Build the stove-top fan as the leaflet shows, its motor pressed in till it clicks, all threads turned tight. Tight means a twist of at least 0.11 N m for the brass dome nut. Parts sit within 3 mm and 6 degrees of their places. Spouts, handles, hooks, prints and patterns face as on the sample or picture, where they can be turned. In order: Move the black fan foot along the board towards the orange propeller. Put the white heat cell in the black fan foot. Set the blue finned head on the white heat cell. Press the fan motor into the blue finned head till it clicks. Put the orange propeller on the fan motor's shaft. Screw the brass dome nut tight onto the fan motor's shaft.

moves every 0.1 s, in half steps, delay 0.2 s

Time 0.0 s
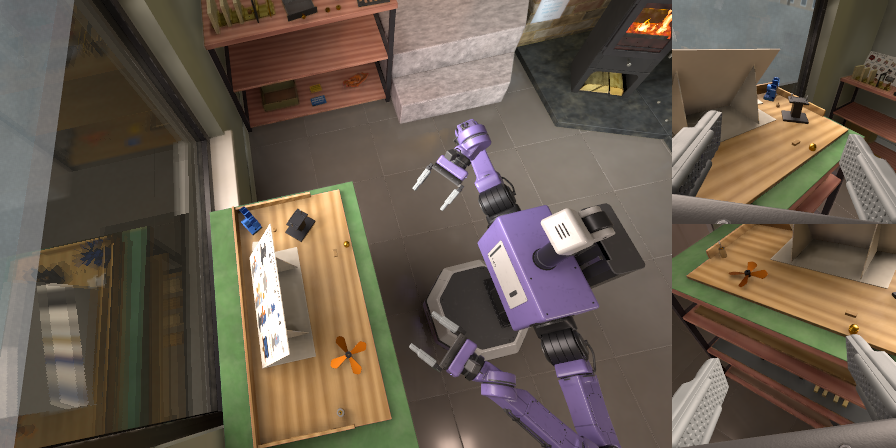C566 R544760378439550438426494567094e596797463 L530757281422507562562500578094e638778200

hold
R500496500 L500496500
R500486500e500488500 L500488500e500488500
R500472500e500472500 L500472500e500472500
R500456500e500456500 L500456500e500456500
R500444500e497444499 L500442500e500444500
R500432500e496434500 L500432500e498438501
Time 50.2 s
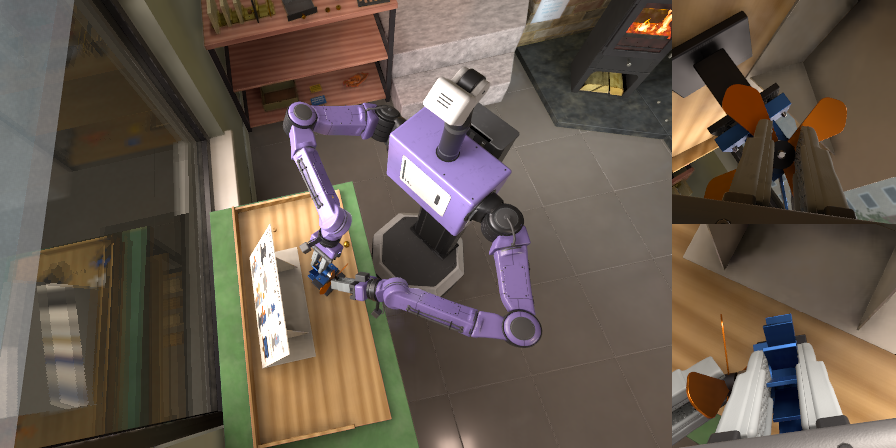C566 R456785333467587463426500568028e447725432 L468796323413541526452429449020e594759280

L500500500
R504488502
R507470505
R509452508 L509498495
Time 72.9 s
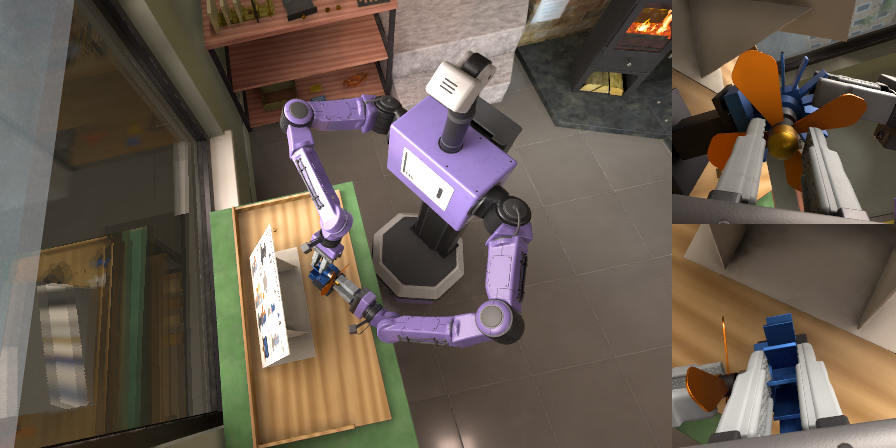C566 R456785333466587464427500568023e446720430 L471794324426501568524407528031e575739282

L500500500432502562500
L500500500404502587500
L500500500396502596500
L500500500394502597500
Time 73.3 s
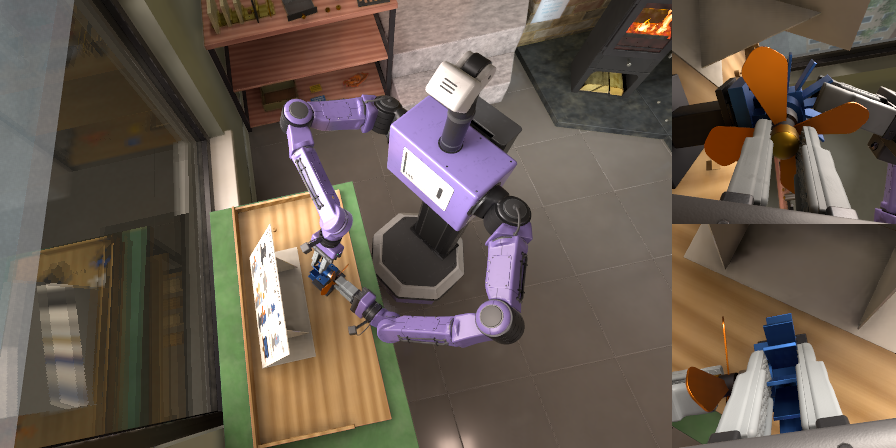C566 R456785333467587464427500568023e446720430 L471794324426502567528410532022e575738282

L500500500392502598500
L500500500392502598500
L500500500392504598500
L498500501392504598500
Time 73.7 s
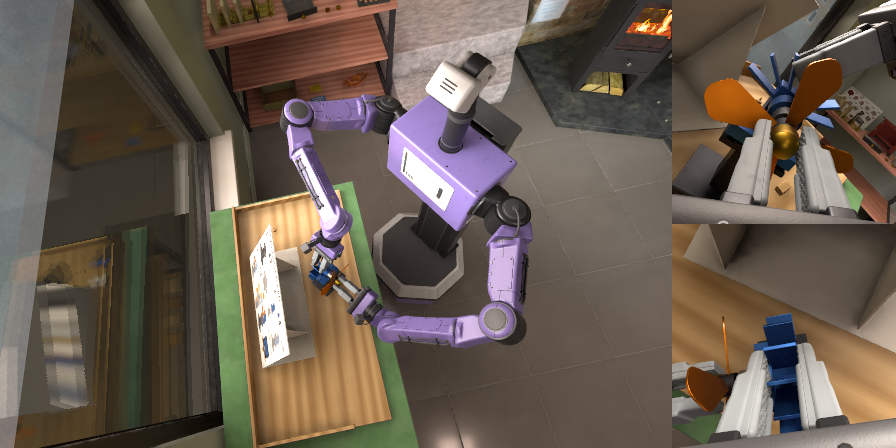C566 R456785333466587464427500568023e446720430 L471794324426501567562464570022e578742282

L498500501392504598500
L500500500392502598500
L500500500392502598500
L500500500392502598500
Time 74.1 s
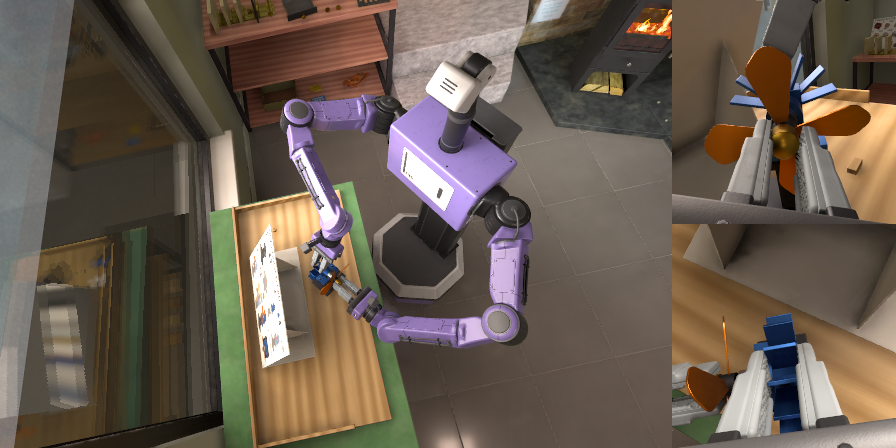C566 R456785333466587464427500568023e446720430 L471794324426501567562540567022e580746281

L500500500391502596500
L500500500391502596500
L500500500391504596500
L500500500391504596500
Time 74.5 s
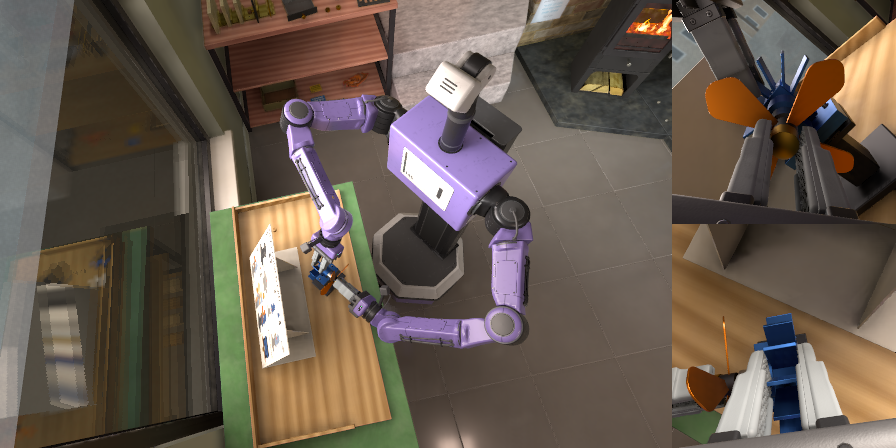C566 R456785333466587464427500568023e446720430 L471794324426501567526593527022e583750281

L500500500391504596500
L500500500391502596500
L498500501392502598500
L498500501392502598500
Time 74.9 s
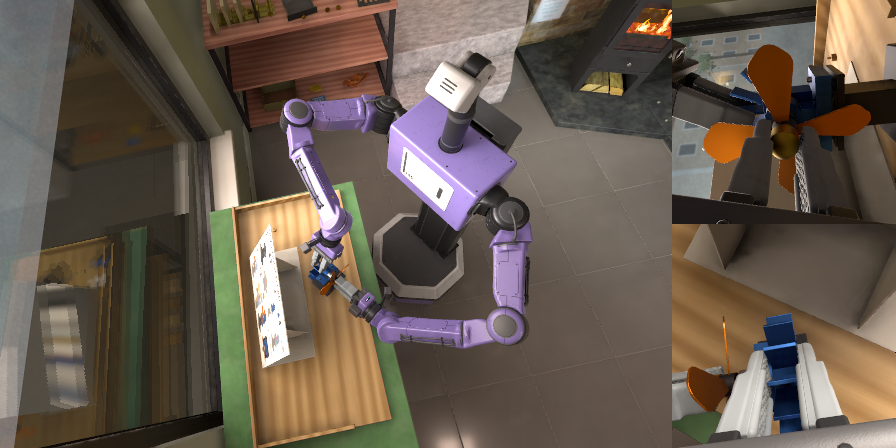C566 R456785333467587464427501568023e446720430 L471794324426501568475592471022e585754282

L498500501392502598500
L498500501392500598500
L498500501392500598500
L498500501392500598500
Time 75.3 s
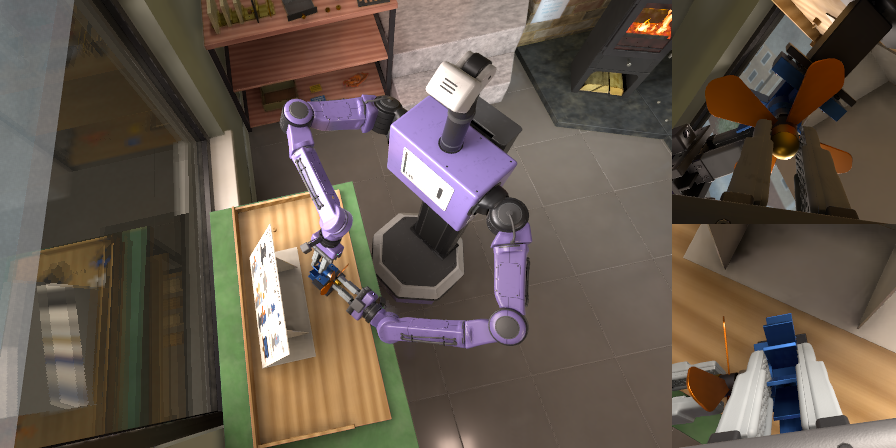C566 R456785333467587464427500568023e446720430 L471794324427501568438539432022e587759282

L498500501392502598500
L498500501398502592500
L500500500424502568500
hold
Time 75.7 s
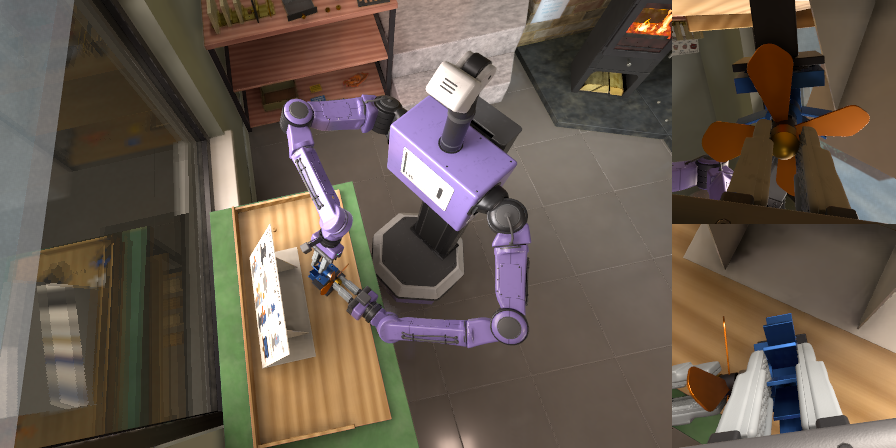C566 R456785333467587464427500568023e446720430 L471794324426501567435473429022e590763284

hold
hold
hold
hold
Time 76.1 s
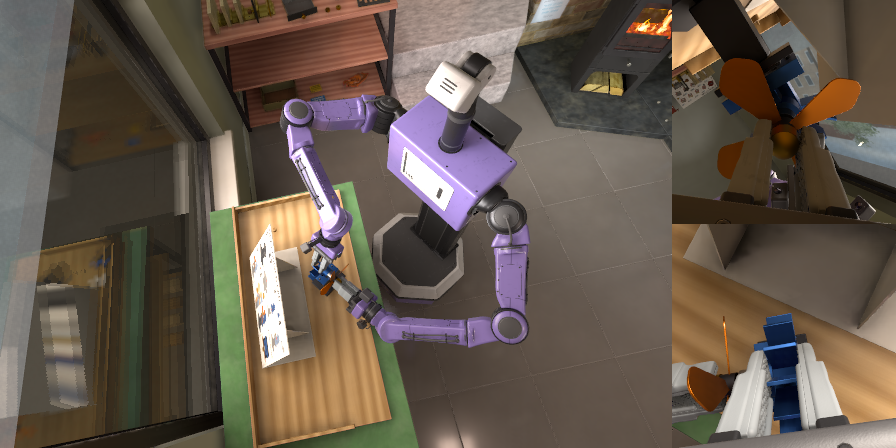C566 R456785333466587464427500568023e446720430 L470794324426501567449434445022e591766284

L500500500532500471510
L498500501563500441509
L498500501591498416500
L498500501601498406500
L500500500604498404500
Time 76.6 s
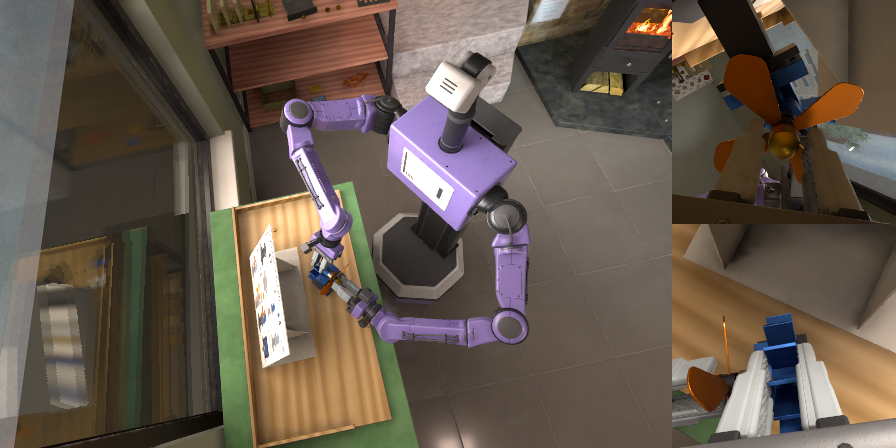C566 R456785333466587464427500568023e446720430 L471794324426501567445440441032e590765284

L500500500606498403500
L500500500608498402500
L500500500608498402500
L500500500608498402500
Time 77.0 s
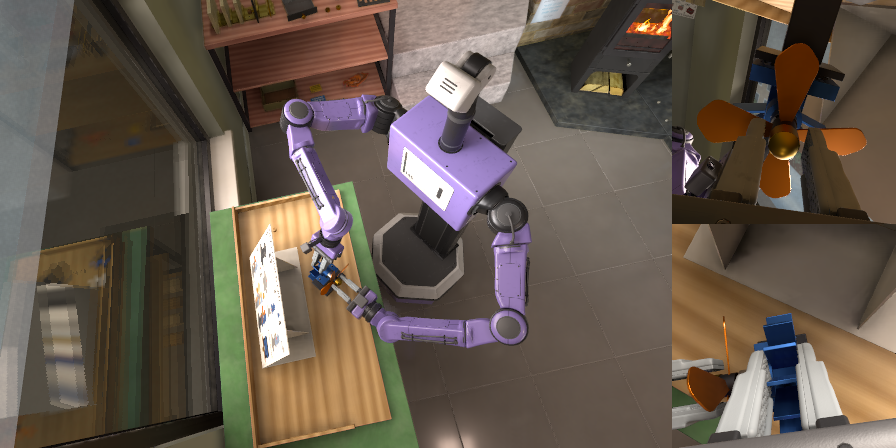C566 R456785333466587464427500568023e446720430 L470794324426501567434517427031e588760283

L499500498608498402500
L499500498608498402500
L499500498608498402500
L500500500608498402500
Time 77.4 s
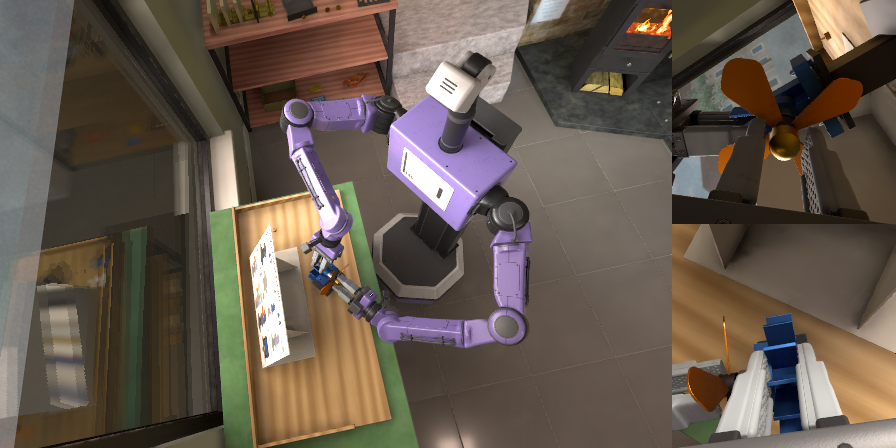C566 R456785333466587464427500568023e446720430 L470794324426501567462581456031e586755282

L500500500606498403500
L500500500606498403500
L500500500608498402500
L500500500608498402500
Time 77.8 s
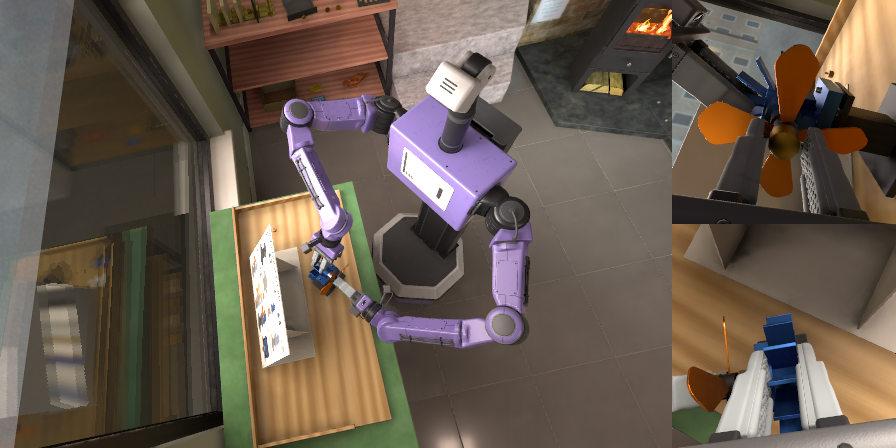C566 R456785333466587464427500568023e446720430 L470794324426501567512599511031e583751281

L500500500608498402500
L500500500608498402500
L500500500608498402500
L500500500608498402500
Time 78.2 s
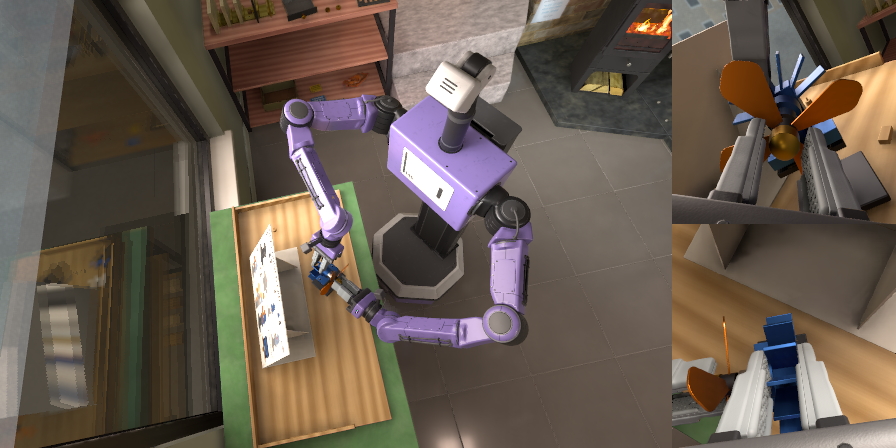C566 R456785333466587464427500568023e446720430 L470794324426502567555560559031e581746281

L499500498608498402500
L500500500608498402500
L499500498608498402500
L500500500608498402500
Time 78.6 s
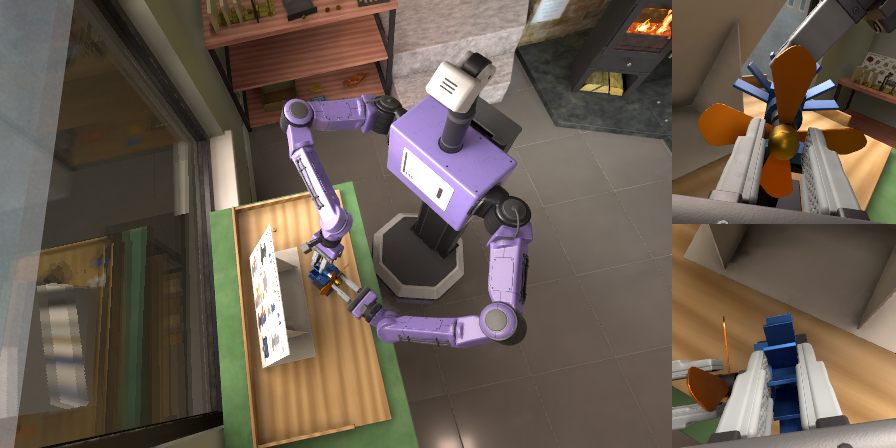C566 R456785333466587464427500568023e446720430 L471794324426501568567486573031e578743282

L500500500608498402500
L500500500606498403500
L500500500597498411469
L498500501544500459500
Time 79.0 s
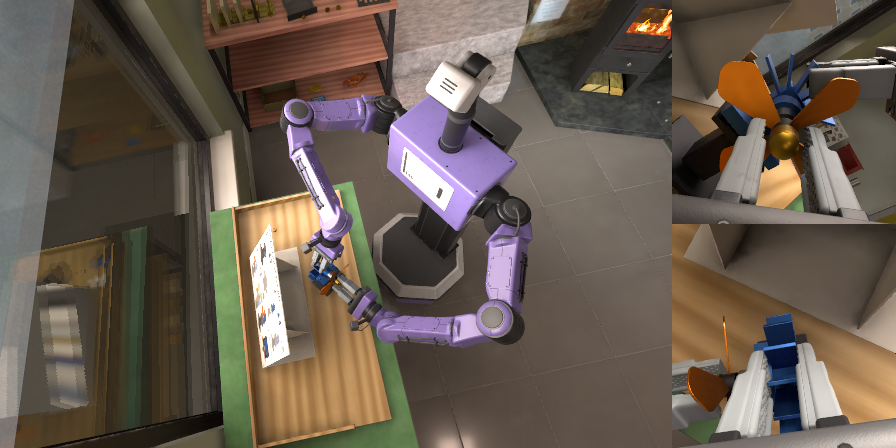C566 R456785333466587464427500568023e446720430 L471794324426501568541421546031e576740282

L498500501481500515500
L498500501430502563500
L498500501404502587500
L498500501396502596500
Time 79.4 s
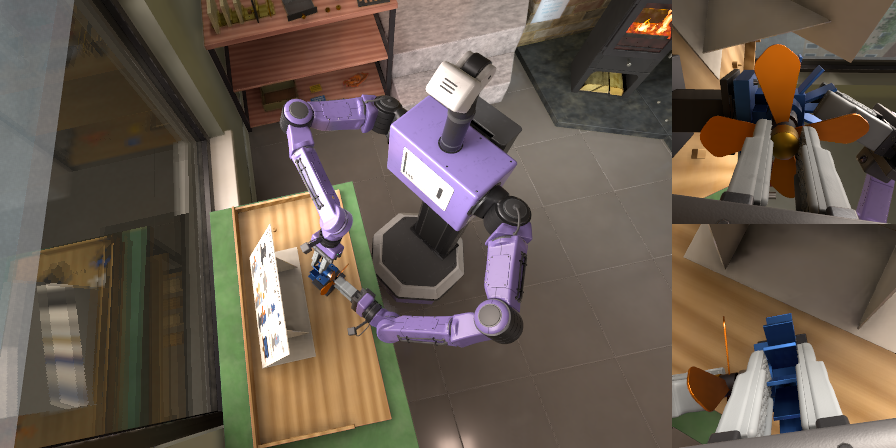C566 R456785333467587464427500568023e446720430 L471794324426501568513402516022e574738283

L498500501394502597500
L498500501392502598500
L498500501392502598500
L498500501392502598500
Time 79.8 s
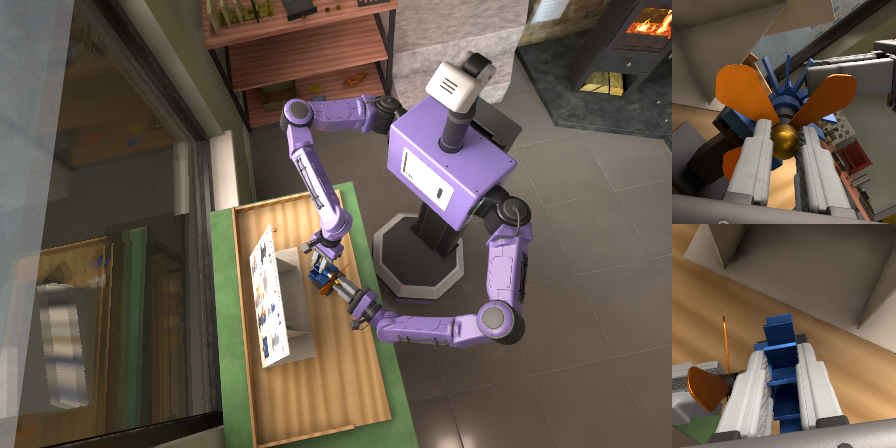C566 R456785333466587464427500568023e446720430 L471794324426501567553439559022e577741282

L498500501392502598500
L498500501392502598500
L498500501392504598500
L498500501391504596500
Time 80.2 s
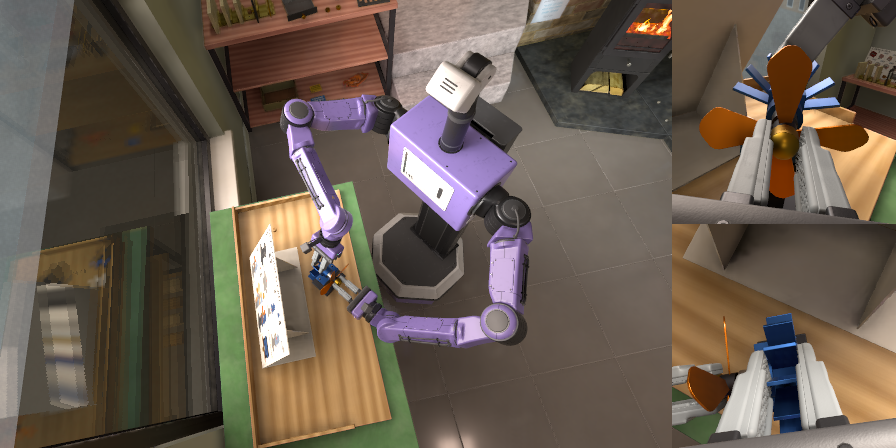C566 R456785333466587464427500568023e446720430 L470794324426501567567512573022e579745281

L498500501391504596500
L500500500392502598500
L500500500392502598500
L500500500392502598500
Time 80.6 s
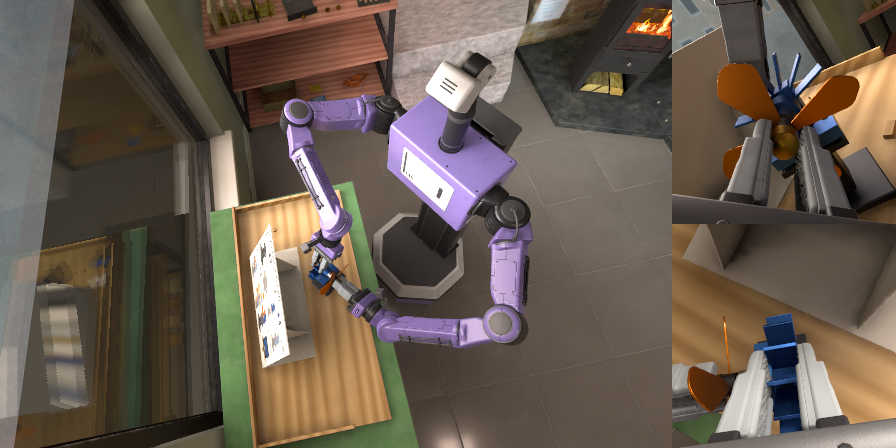C566 R456785333466587464427500569023e446720430 L470794324426501567548572551022e582749281

L500500500391502596500
L498500501391502596500
L498500501391502596500
L498500501392502598500
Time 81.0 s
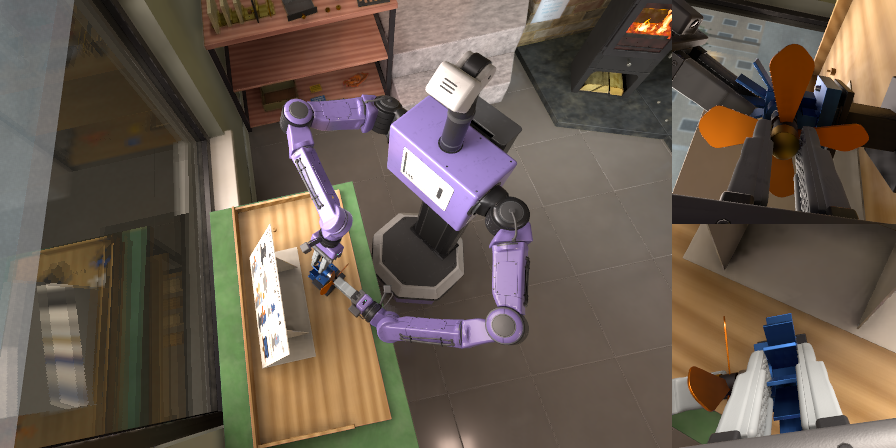C566 R456785333466587464427500568023e446720430 L470794324426501567494599492022e584753282

L498500501392502598500
L498500501392502598500
L498500501392502598500
L498500501392502598500
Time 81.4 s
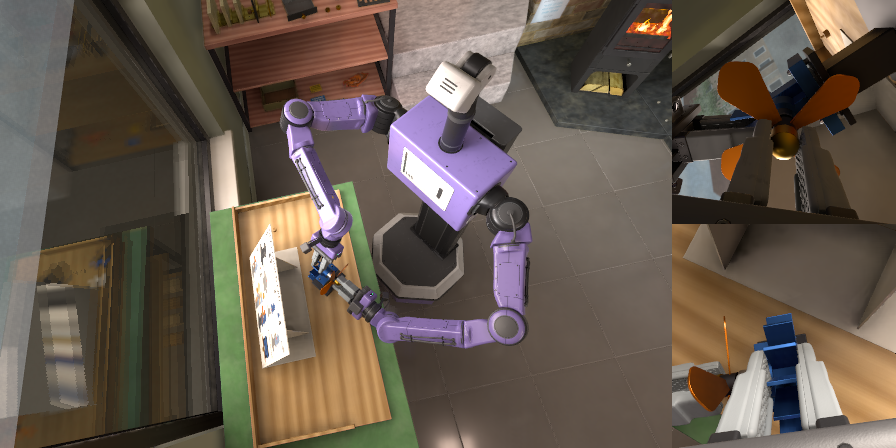C566 R456785333466587464427500568023e446720430 L470794324426501568453571448022e587757282

L498500501392502598500
L498500501392502598500
L501500502398502592500
L501500502424502568500
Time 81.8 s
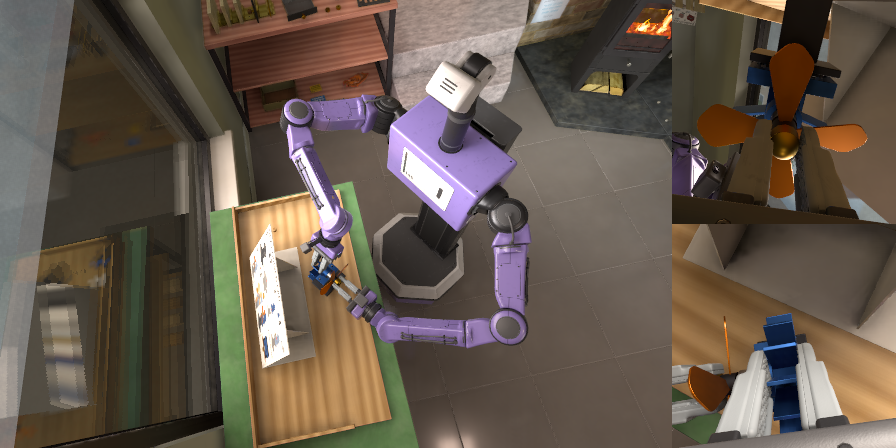C566 R456785333466587464427500568023e446720430 L470794324426501568433492427022e589762283

hold
hold
hold
hold
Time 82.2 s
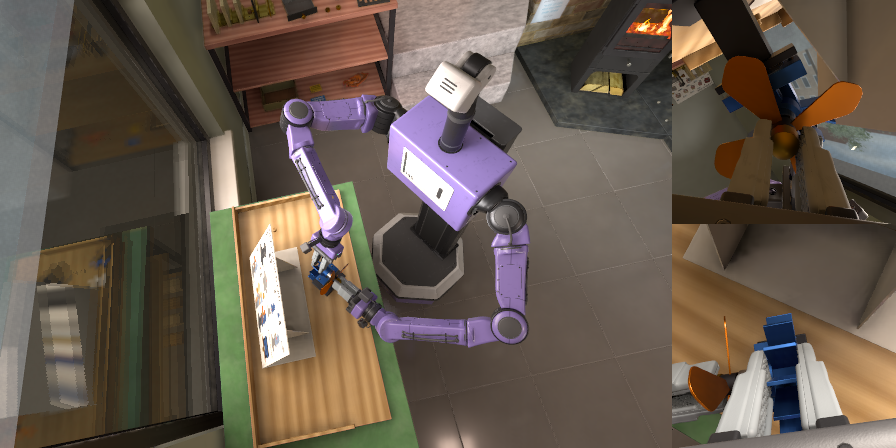C566 R456785333466587464427500568023e446720430 L470794324426501567447438442022e590766284

hold
L498500501467502528500
L498500501442502551500
L498500501442502551500
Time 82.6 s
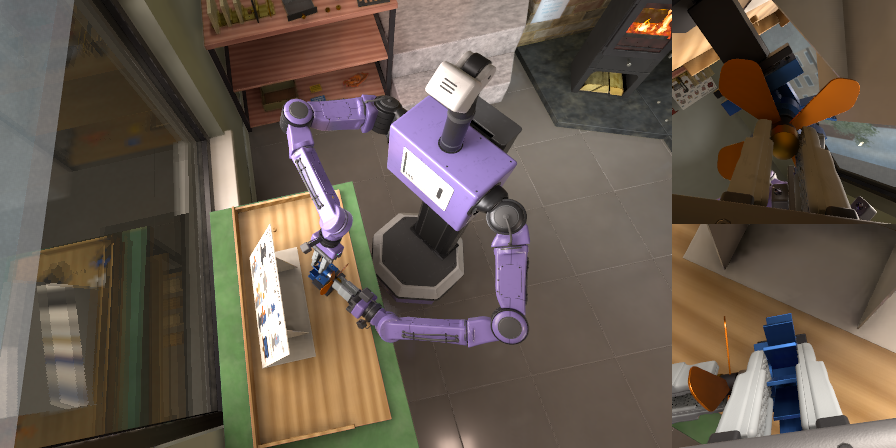C566 R456785333466587464427500568023e446720430 L470794324426501567449433445022e591766285

L500500500461502533500
hold
hold
hold
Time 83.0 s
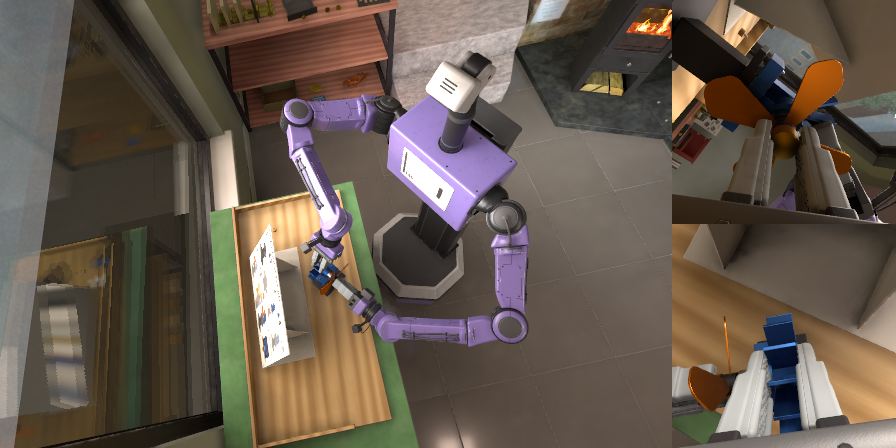C566 R456785333466587464427500568023e446720430 L470794324426501567468412466022e591769285

hold
L501500502530500472510
L501500502561500442500
L500500500589500417500
L499500498599498407500
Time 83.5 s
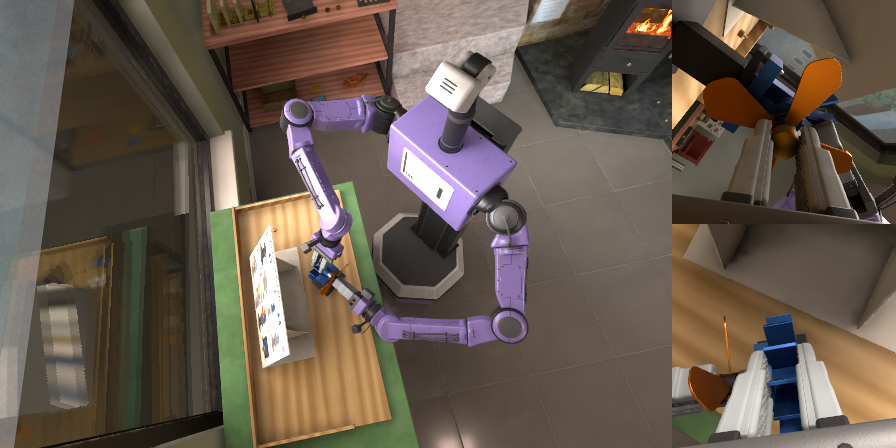C566 R456785333466587464427500568023e446720430 L470794324426501567467412465024e591769285

L499500498604498404500
L500500500604498404500
L500500500606498403500
L500500500604498404500
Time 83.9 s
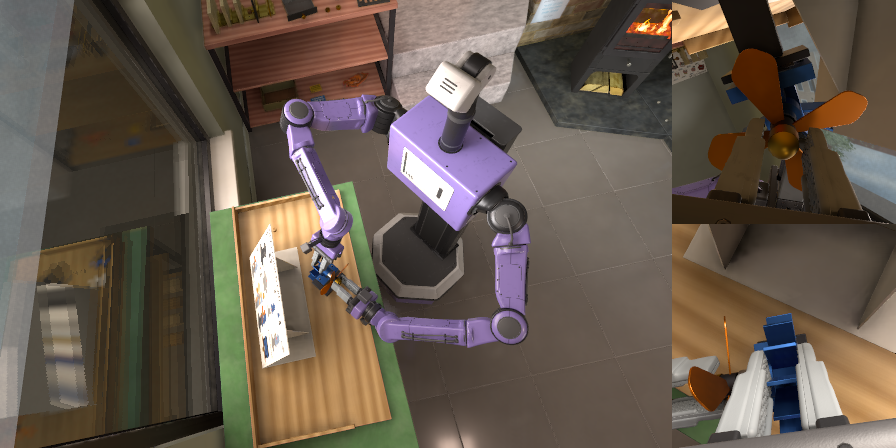C566 R456785333466587464427500568023e446720430 L470794324426502568438461433032e590764284

L500500500606498403500
L500500500604498404500
L500500500606498403500
L499500498606498403500
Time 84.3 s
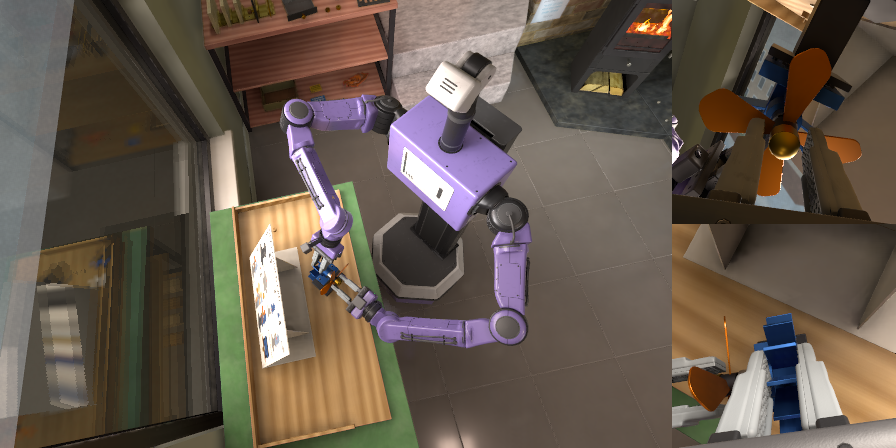C566 R456785333466587464427500568023e446720430 L470794324426501567437535431032e587759282

L499500498606498403500
L499500498604498404500
L500500500604498404500
L500500500594498414468
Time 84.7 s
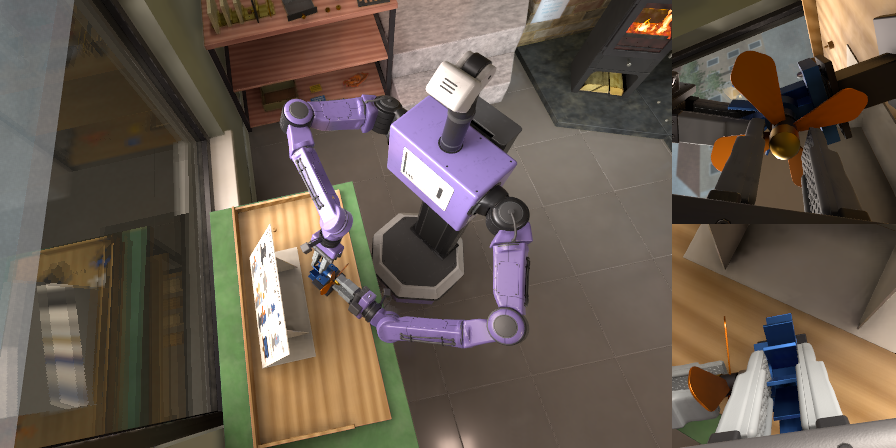C566 R456785333466587464427500568023e446720430 L470794324426502567472590467032e585754282

L500500500541498463500
L500500500476500523500
L500500500425502570500
L500500500398502595500
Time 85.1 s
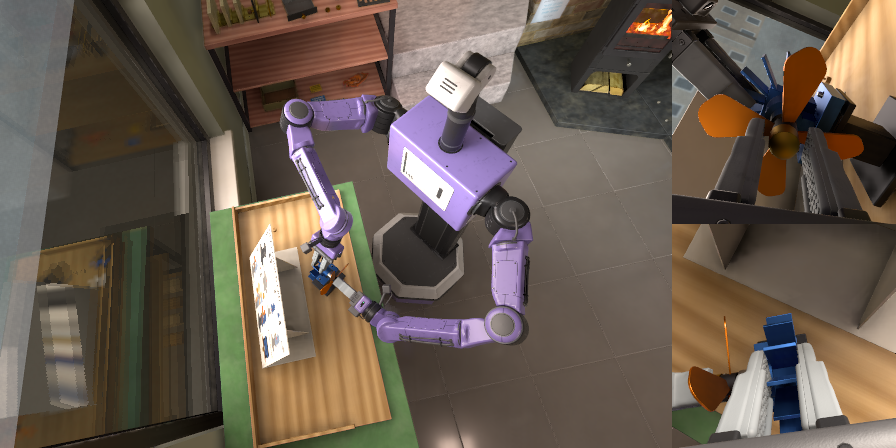C566 R456785333466587464427500568023e446720430 L470794324426502567516598515032e583750281

L500500500388502603500
L500500500386502604500
L500500500385502605500
L500500500385502605500
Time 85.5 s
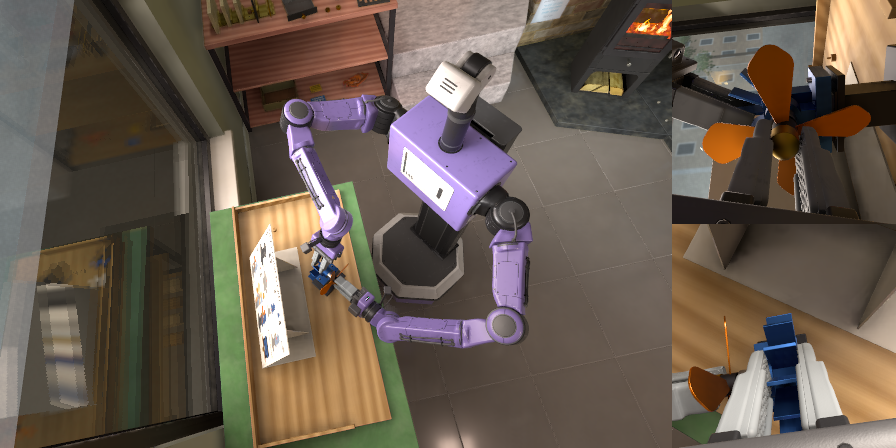C566 R456785333466587464427500568023e446720430 L470794324426501567475592471022e585754282

L500500500383502606500
L500500500383502606500
L500498500381502607500
L500498500388502603500
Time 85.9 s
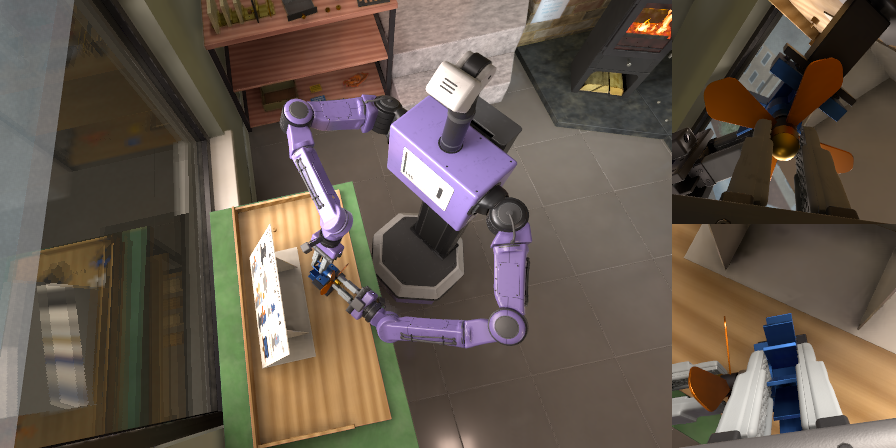C566 R456785333466586463426500568023e446720430 L470794324426501568437536431023e587759282

L500500500417502577500
hold
hold
hold
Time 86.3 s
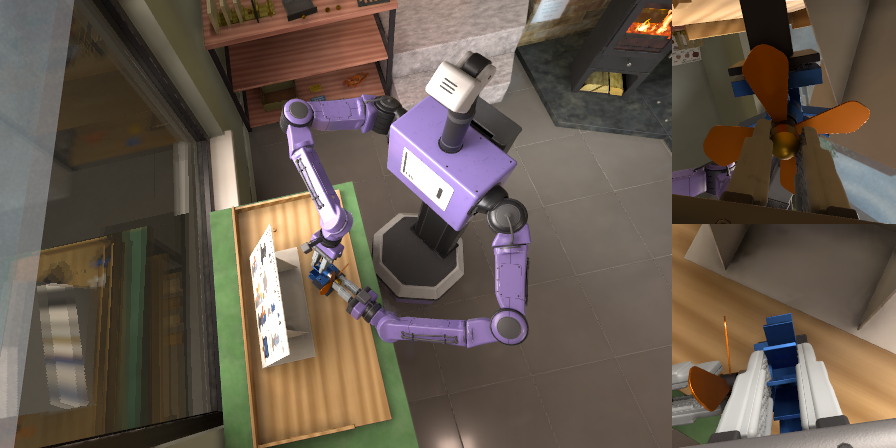C566 R456785333466586463427500568023e446720430 L470794324426502567438459433023e589763284

hold
L500500500497500502500
hold
hold
L500500500467502530500
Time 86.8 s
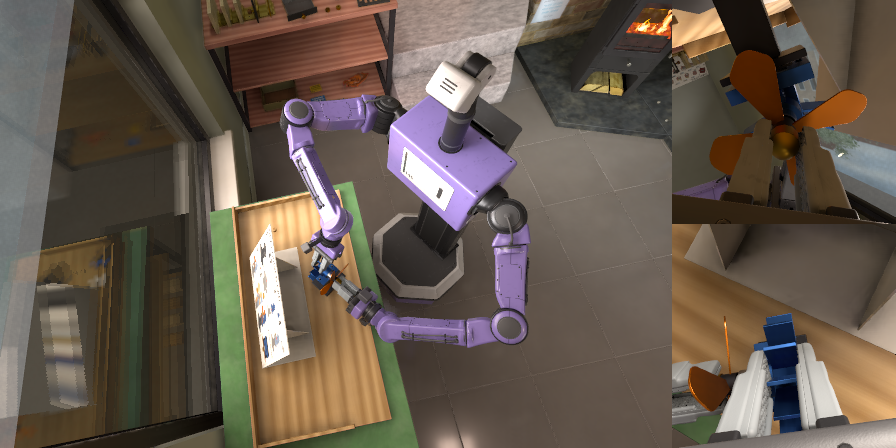C566 R456785333466586463426500568023e446720430 L470794324426501567442449437022e590764284

L500500500439502555500
L500500500438502556500
hold
L500500500482500517500
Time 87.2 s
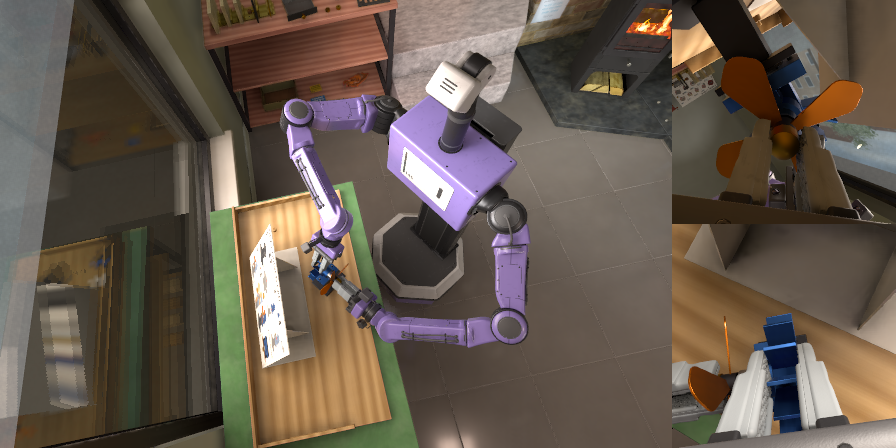C566 R456785333466587463427500568023e446720430 L470794324426501568451430448023e590765284

L500500500
hold
hold
L500500500498500501513
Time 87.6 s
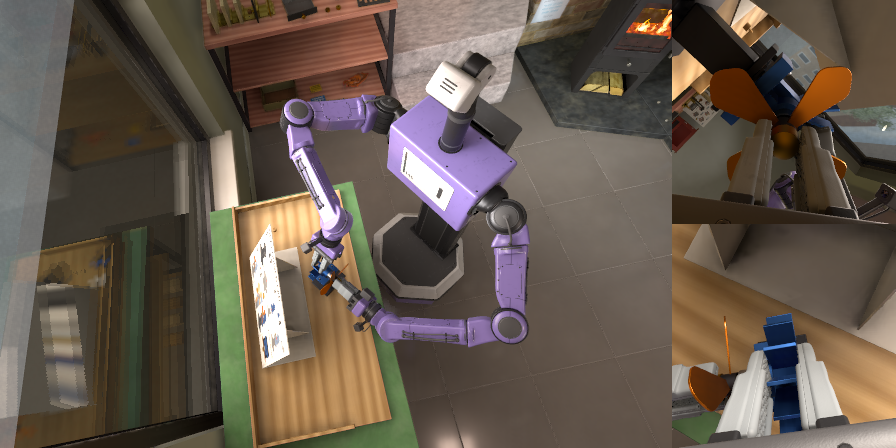C566 R456785333466587463427500568023e446720430 L470794324426501567459419457022e591767285

hold
hold
hold
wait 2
R500502500500500500523 L514500488
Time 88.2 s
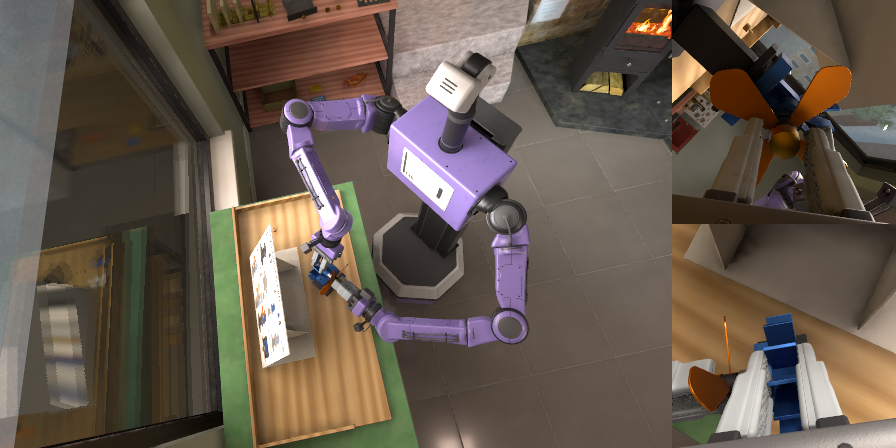C566 R456785333466587464427500568023e446720430 L470794324426502567460419458035e591767285

L528496473
L547480457
L557462447500500500540
L558446449500500500540
R501494502 L552442454500502500540
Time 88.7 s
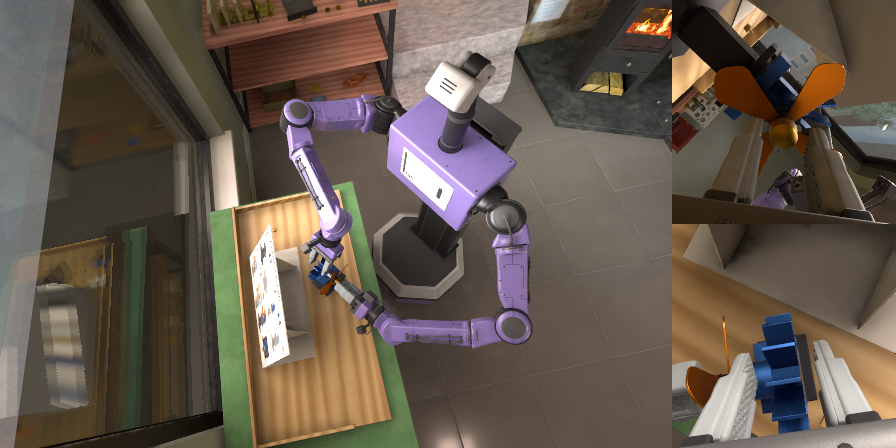C566 R456785333466587464427500568046e446720430 L473793321426502567460419457035e594766284

R503478505 L534454471500502500520
R508458509
R511440512
R512426514500500500540 L502496499
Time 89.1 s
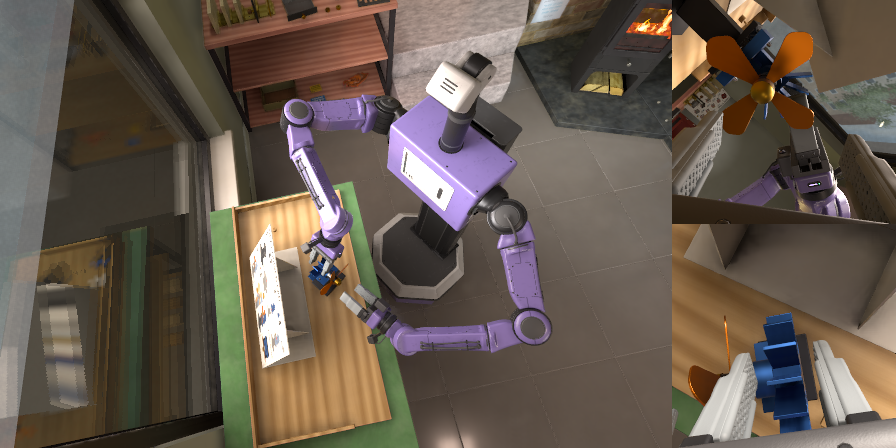C566 R456785333466587464427500568046e446719430 L482785313426502567459419458094e602760283

R513404515500500500540
R513382515500500500536
R512378514
R510390510
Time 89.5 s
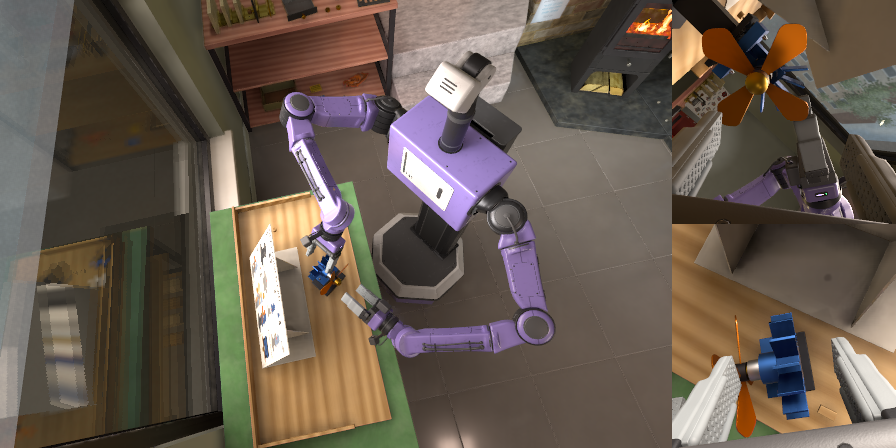C566 R458774335466587463427500568086e447715433 L482784313426502568459419458094e603759283

R508426507
R504458502
hold
hold
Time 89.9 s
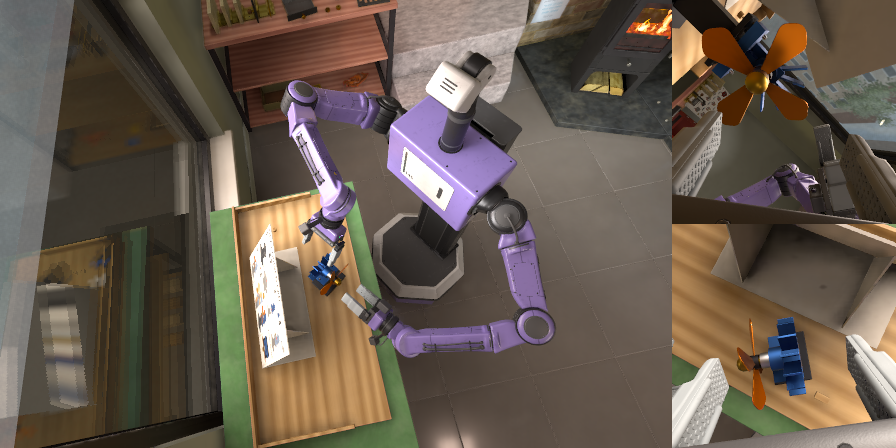C566 R460757337466587463427500568094e450707436 L483784313426502568459419458094e603759283

hold
hold
hold
hold
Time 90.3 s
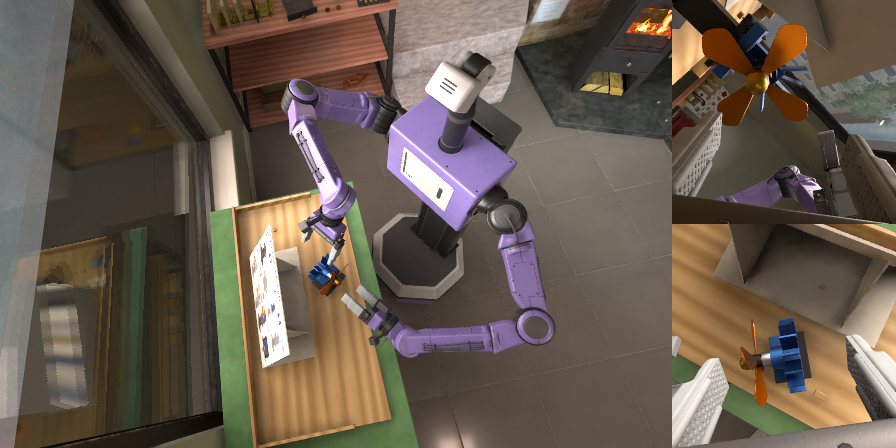C566 R460755337466587463427500568094e450707436 L482784313426502568459419458094e603759283

hold
hold
hold
hold
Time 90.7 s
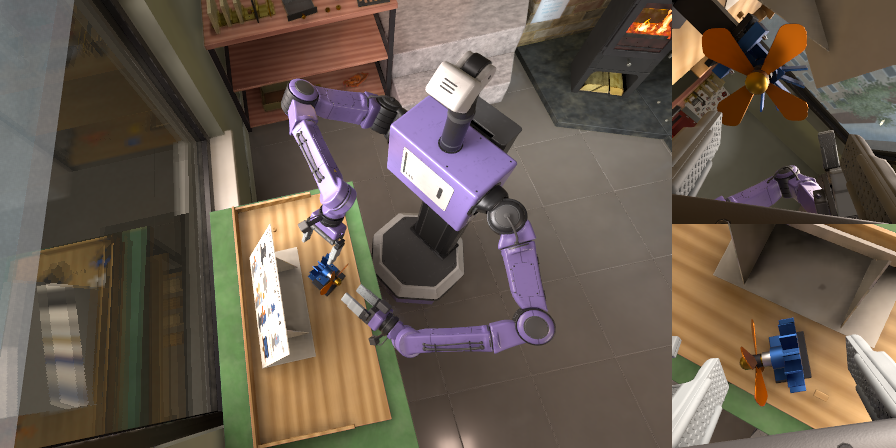C566 R460755337466587463427500568094e450707436 L483784313426502568459419458094e603759283

hold
hold
hold
hold
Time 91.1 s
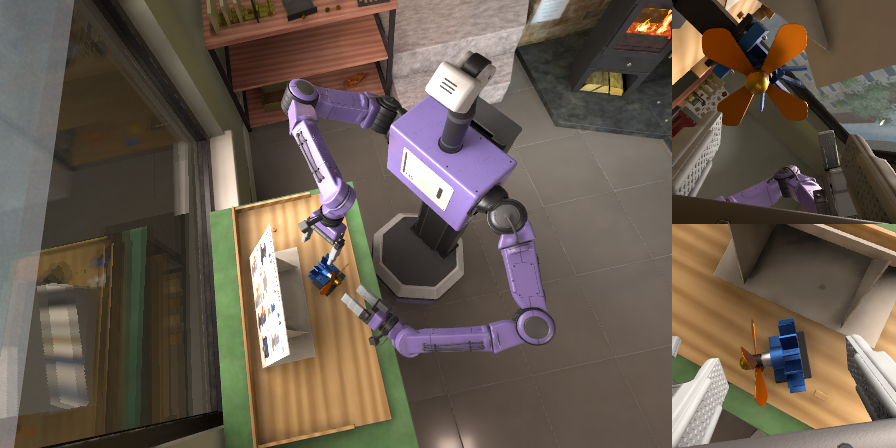C566 R460755337466587463427500568094e450707436 L482784313426502568459419458094e603759283

done
